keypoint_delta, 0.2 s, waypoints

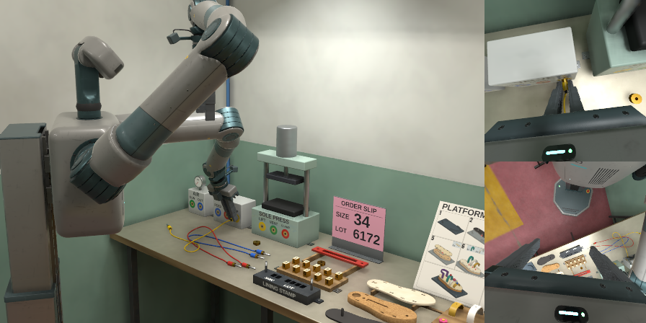R -99 229 1514, 0 100 0, -25 0 97, 128. L -37 778 2236, 29 91 30, 72 0 -69, 14. Base. Camera 832, 0 23 97, 100 0 0

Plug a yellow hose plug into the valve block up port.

R500500499 L499501497510499491488499512
